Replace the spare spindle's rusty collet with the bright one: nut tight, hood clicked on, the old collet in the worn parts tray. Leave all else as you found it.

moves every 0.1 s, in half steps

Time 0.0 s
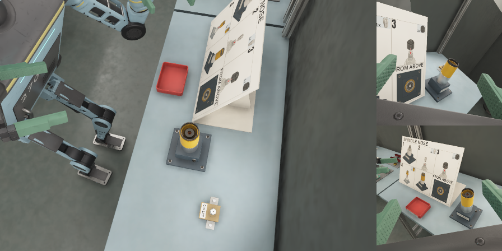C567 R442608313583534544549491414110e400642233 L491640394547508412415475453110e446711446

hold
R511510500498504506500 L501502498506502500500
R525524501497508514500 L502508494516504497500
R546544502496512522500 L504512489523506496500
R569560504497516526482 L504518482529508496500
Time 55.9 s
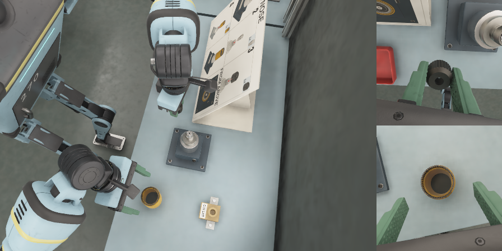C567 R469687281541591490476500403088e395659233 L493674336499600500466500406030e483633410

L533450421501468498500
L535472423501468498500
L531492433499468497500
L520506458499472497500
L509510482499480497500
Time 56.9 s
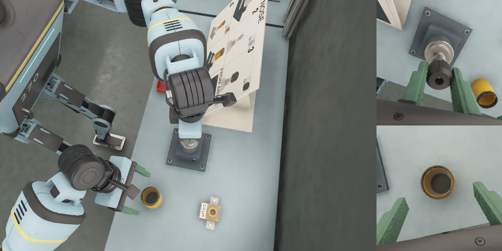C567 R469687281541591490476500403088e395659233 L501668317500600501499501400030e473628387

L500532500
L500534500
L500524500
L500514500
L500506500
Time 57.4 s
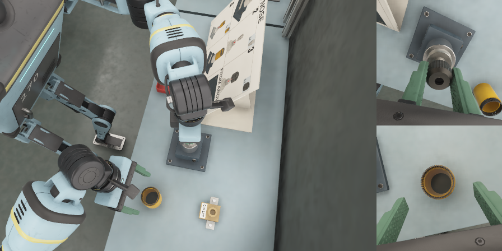C567 R469687281541591490476500403088e395659233 L501674317500600501499501400030e474631388

hold
hold
hold
L500506500500522500500
L500506500500550500500
L500506500500578500500
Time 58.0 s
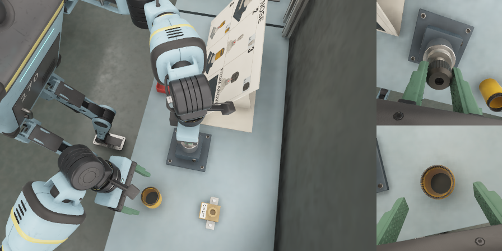C567 R469687281541591490476500403088e395659233 L501674317500600500483500402030e474631388

L500506500500598500500
L500506500500606500500
L500506500500608500500
L500506500500608500500
L500506500500608500500
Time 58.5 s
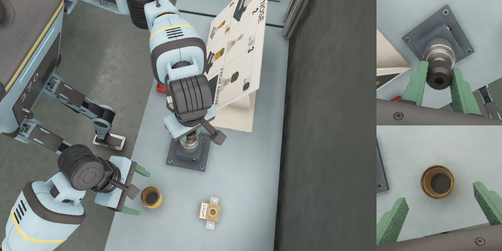C567 R469687281541591490476500403088e395659233 L501674317500600500410500456030e474631388

L500506500500608500500
L502506501500610500500
L502506501498610499500
L502506501498608499500
L502506501500608500500
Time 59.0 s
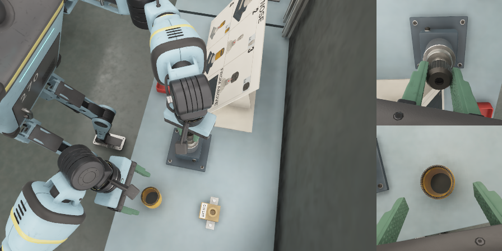C567 R469687281541591490476500403088e395659233 L501674317500600500414500551030e474631388

L502506501500608500500
L502506501498608499500
L502506501498608499500
L502506501498610499500
L502506501498610499500
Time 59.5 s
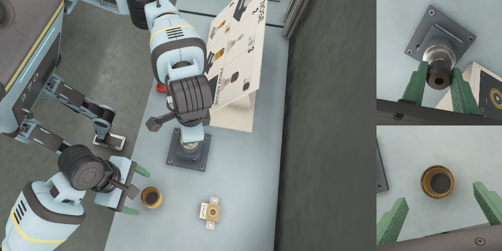C567 R469687281541591490476500403088e395659233 L501674317500600500496500600030e474632388

L502506501498608499500
L502506501498608499500
L502506501498608499500
L502506501498602499500
L503506499498564499500
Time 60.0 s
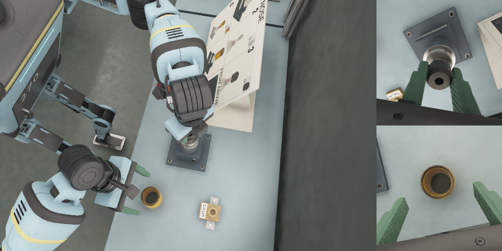C567 R469687281541591490476500403088e395659233 L501674317500600500581500559030e474632388

L503506499498524499500
hold
hold
L500500500500500500500
hold
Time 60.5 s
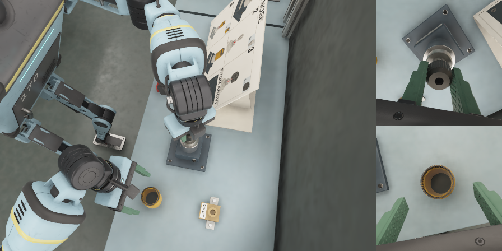C567 R469687281541591490476500403088e395659233 L501674317500600501586500551030e474632388

hold
hold
L500500500500500500517
hold
hold
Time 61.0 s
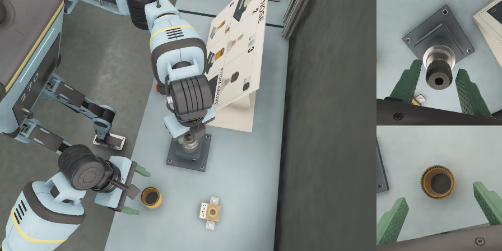C567 R469687281541591490476500403088e395659233 L501674317500600501586500551047e474632388

hold
L501500498500498500500
L503502499498464499500
L502506501498420499500
L499506502500396500500
L498502499501390503500
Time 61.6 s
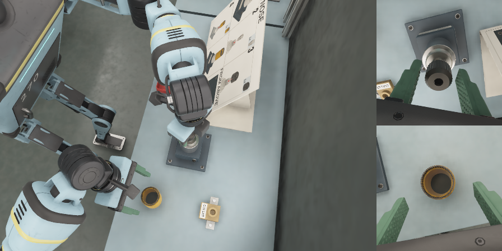C567 R469687281541591490476500403088e395659233 L501675317500600500553500585047e475632389

L500498500499388502500
L500498500500388500500
L500500500500390500500
L500500500500390500500
L500500500500390500500
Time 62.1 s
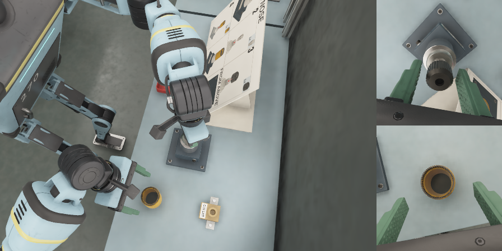C567 R469687281541591490476500403088e395659233 L501675317500600500455500589047e475632388

L500500500500388500500
L500500500499388502500
L500500500499390502500
L500500500500390500500
L500500500500388500500
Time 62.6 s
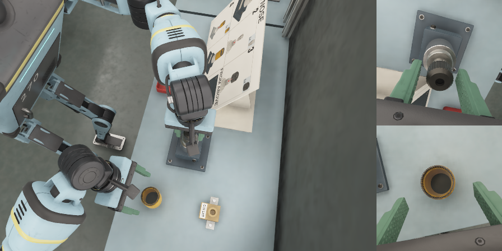C567 R469687281541591490476500403088e395659233 L501675317500600500400500507047e474632389

L500500500500388500500
L499500502500390500500
L500500500500390500500
L500498500500390500500
L500498500499388502500
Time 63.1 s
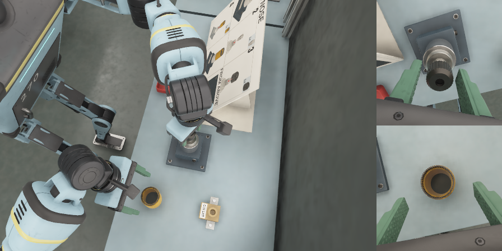C567 R469687281541591490476500403088e395659233 L501675317500600500442500418047e475631389

L500500500499388502500
L500500500500390500500
L500500500502390501500
L500498500500390500500
L500500500500388500500
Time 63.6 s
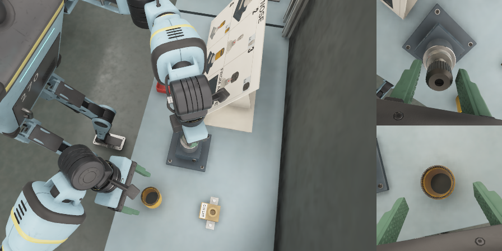C567 R469687281541591490476500403088e395659233 L501675317500600500540500408047e474631389

L500500500499388502500
L500500500499390502500
L500500500500390500500
L500498500500392500500
L500498500500426500500
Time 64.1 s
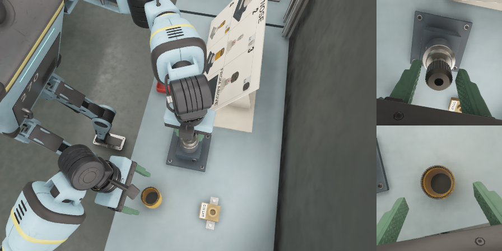C567 R469687281541591490476500403088e395659233 L501675317500600500599500487047e475631389

L500500500500468500500
hold
L500500500500500500460
L500500500500502500460
L500500500500502500460
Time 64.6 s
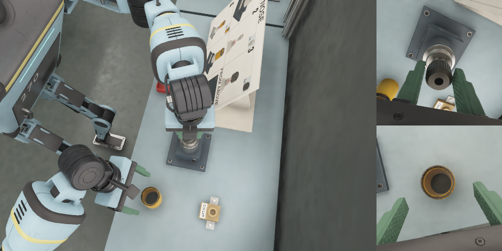C567 R469687281541591490476500403088e395659233 L501675317500600500600500500031e474631389

L500500500500500500469
L500500500500502500500
L500500500500538500500
L500500500500582500500
L500500500500604500500
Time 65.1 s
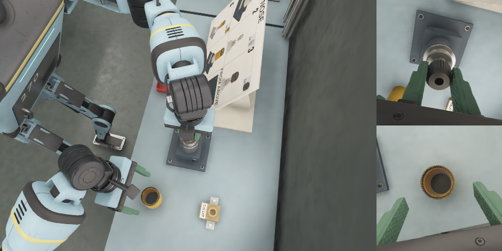C567 R469687281541591490476500403088e395659233 L501675317500600500596500471030e475631389

L500500500500610500500
L500500500500612500500
L500500500500612500500
L500500500501610498500
L500500500501610498500
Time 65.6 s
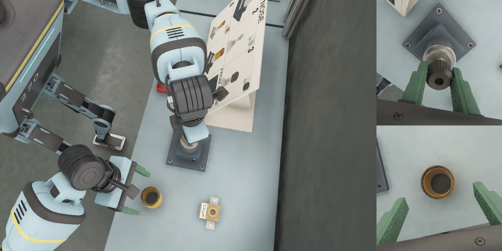C567 R469687281541591490476500403088e395659233 L501675317500600500526500403030e474631388

L500500500500612500500
L499500502498612499500
L499500502499610497500
L499500502499610497500
L500500500498612499500
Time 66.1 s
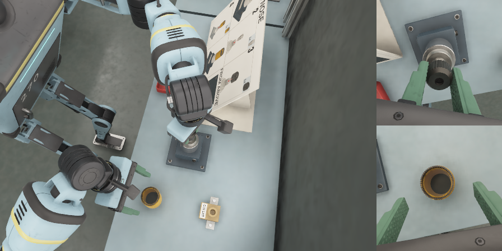C567 R469687281541591490476500403088e395659233 L501675317500600500431500428030e474631389

L500500500500612500500
L499500502498612499500
L499500502498612499500
L501500503500610500500
L501500503500610500500
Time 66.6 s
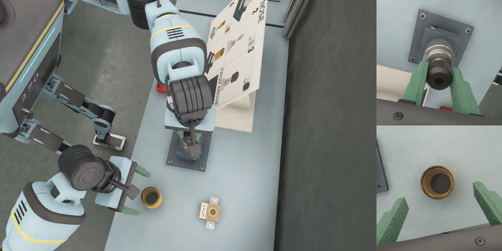C567 R469687281541591490476500403088e395659233 L501675317500600500403500523030e474631388

L501500503498612499500
L501500503498612499500
L502500501498610499500
L502500501498610499500
L502500501498610499500
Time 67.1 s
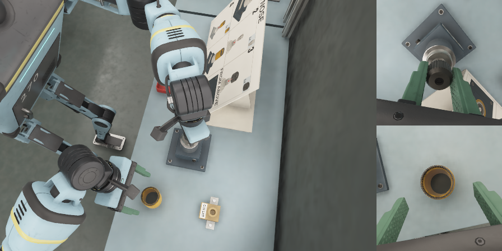C567 R469687281541591490476500403088e395659233 L501675317500600500469500595030e474632388

L502500501498612499500
L502500501498612499500
L502500501498610499500
L502500501498610499500
L502500501498608499500
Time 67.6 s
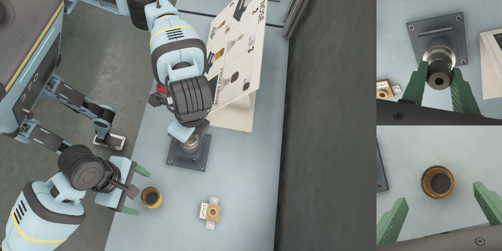C567 R469687281541591490476500403088e395659233 L501675317500600501566500576030e474632388

L502500501498574499500
L500500500498532499500
hold
hold
L502500501498498499517
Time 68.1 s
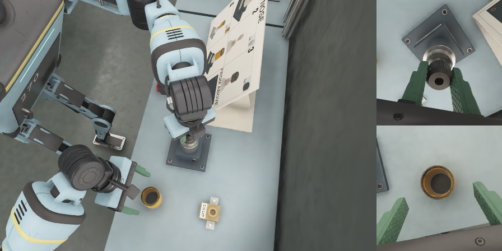C567 R469687281541591490476500403088e395659233 L501675317500600501587500549030e474632388

hold
L500500500
hold
L498500499500498500500
L500500500500464500500
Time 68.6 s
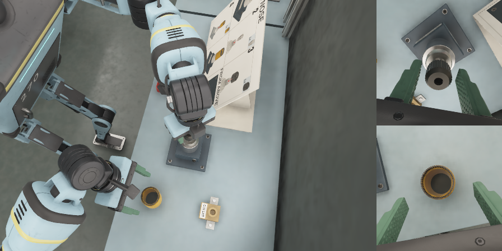C567 R469687281541591490476500403088e395659233 L501675317500600500586500550047e475632389

L500500500499420502500
L500500500499396502500
L500500500500390500500
L500500500500388500500
L500500500500388500500
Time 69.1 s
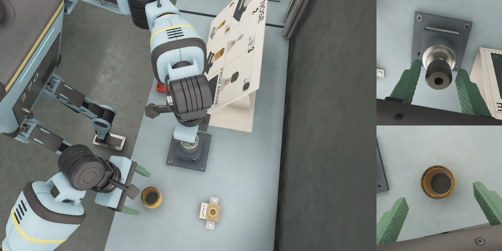C567 R469687281541591490476500403088e395659233 L501675317500600500515500599047e475632389

L500500500499390502500
L500500500499390502500
L500500500500388500500
L500500500502388501500
L500500500500390500500
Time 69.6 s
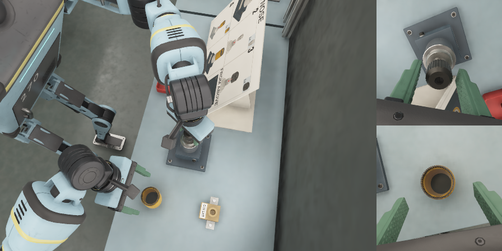C567 R469687281541591490476500403088e395659233 L501675317500600500423500564047e475632389

L500500500500390500500
L500500500500388500500
L500500500500388500500
L500500500500390500500
L500500500499390502500
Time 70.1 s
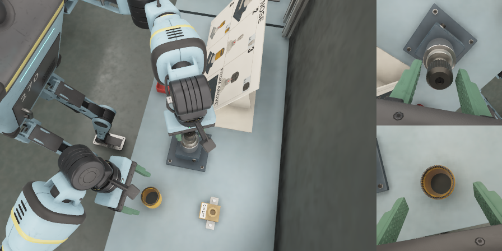C567 R469687281541591490476500403088e395659233 L501675317500600500406500467047e475631389

L500500500499388502500
L500500500500388500500
L500500500500390500500
L500500500500390500500
L500500500500390500500
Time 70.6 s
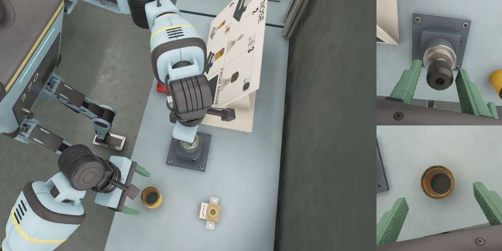C567 R469687281541591490476500403088e395659233 L501675317500600500480500402047e475631389

L500500500500388500500
L500500500499388502500
L500500500499390502500
L500500500500390500500
L500500500502388501500
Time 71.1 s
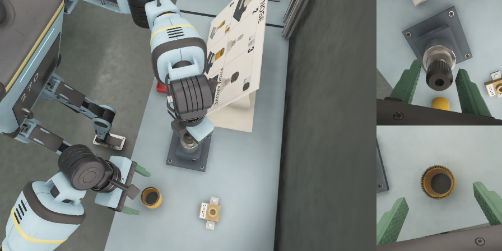C567 R469687281541591490476500403088e395659233 L501675317500600500573500432047e475631389

L500500500501388503500
L500500500500392500500
L500500500500426500500
L500500500500470500500
hold
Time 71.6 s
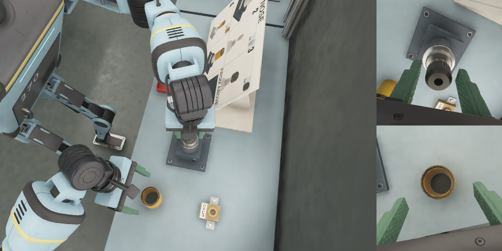C567 R469687281541591490476500403088e395659233 L501675317500600500600500500047e474631389

L500500500500500500460
L500500500500500500460
L500500500500500500460
L500500500500500500490
L500500500500504500490
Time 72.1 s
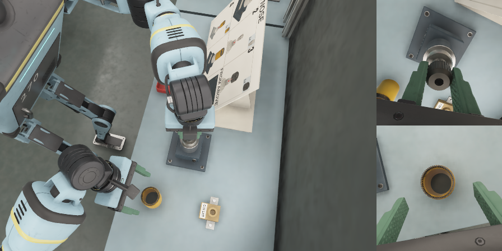C567 R469687281541591490476500403088e395659233 L501675317500600500600500500030e474631389

L500500500500538500490
L500500500500580500500
L500500500500604500500
L500500500500610500500
L500500500500612500500
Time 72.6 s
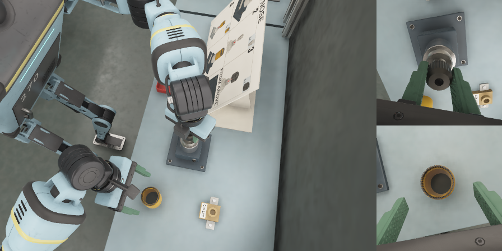C567 R469687281541591490476500403088e395659233 L501675317500600500577500436030e474631388

L500500500498612499500
L500500500498610499500
L500500500498610499500
L500500500498612499500
L500500500498612499500
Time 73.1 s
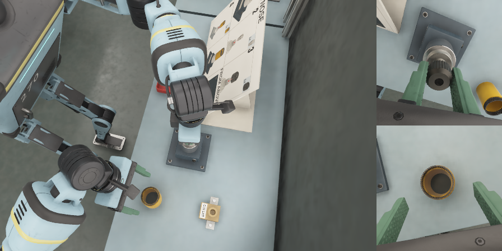C567 R469687281541591490476500403088e395659233 L501675317500600501485500401030e474631388

L499500502498610499500
L499500502498610499500
L499500502498612499500
L499500502498612499500
L499500502498610499500
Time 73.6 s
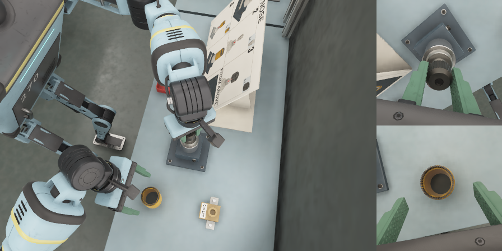C567 R469687281541591490476500403088e395659233 L501675317500600501407500462030e474631388

L499500502498610499500
L501500503498612499500
L501500503498612499500
L501500503498610499500
L501500503498610499500
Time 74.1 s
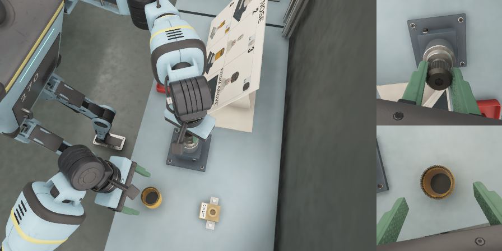C567 R469687281541591490476500403088e395659233 L501675317500600500420500560030e474632388

L501500503498610499500
L501500503498610499500
L502500501498612499500
L502500501498612499500
L502500501498610499500
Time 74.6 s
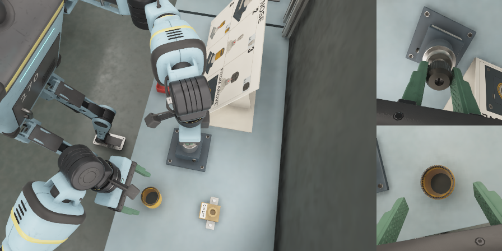C567 R469687281541591490476500403088e395659233 L501675317500600500510500600030e474632388

L502500501498610499500
L502500501500610500500
L502500501500608500500
L502500501498574499500
L502500501500532500500
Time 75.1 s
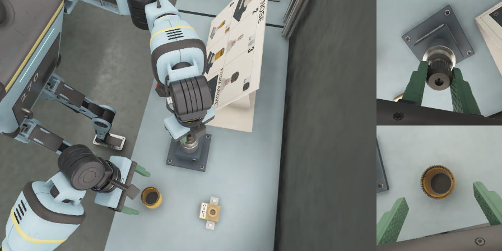C567 R469687281541591490476500403088e395659233 L501675317500600500585500553030e475632389

hold
hold
L502500501500498500517
hold
L500500500
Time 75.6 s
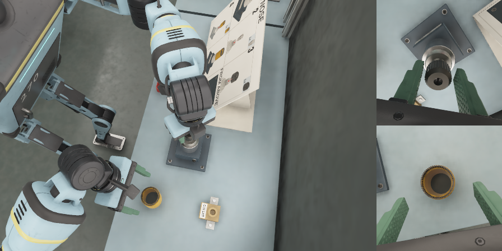C567 R469687281541591490476500403088e395659233 L501675318500600500587500550047e475632389

hold
L498500499500498500500
L500500500500464500500
L500500500500420500500
L500500500500394500500
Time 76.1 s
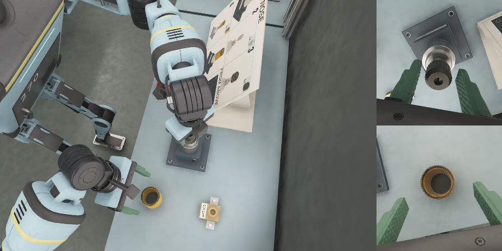C567 R469687281541591490476500403088e395659233 L501675317500600500569500572047e475632389

L500500500499388502500
L500500500499388502500
L500500500500390500500
L500500500500390500500
L500500500500390500500
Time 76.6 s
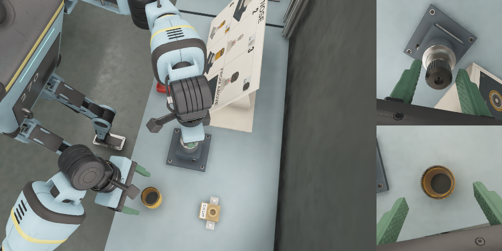C567 R469687281541591490476500403088e395659233 L501675317500600500474500596047e475632389

L500500500500388500500
L500500500500388500500
L500500500500390500500
L500500500499390502500
L500500500499388502500
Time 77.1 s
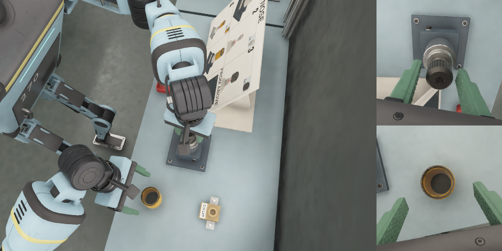C567 R469687281541591490476500403088e395659233 L501675317500600500404500527047e475632389

L500500500500388500500
L500500500500390500500
L500500500500390500500
L500500500500388500500
L500500500500388500500
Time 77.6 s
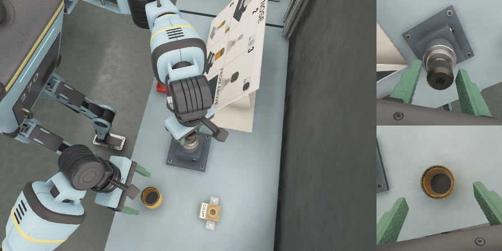C567 R469687281541591490476500403088e395659233 L501675318500600500427500431047e475632389

L500500500500390500500
L500500500499390502500
L500500500499390502500
L500500500500388500500
L500500500502388501500
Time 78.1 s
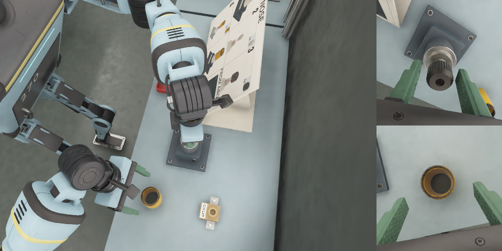C567 R469687281541591490476500403088e395659233 L501675317500600500521500402047e475631389

L500500500500390500500
L500500500500390500500
L500500500500388500500
L500500500499388502500
L498500499499392502500
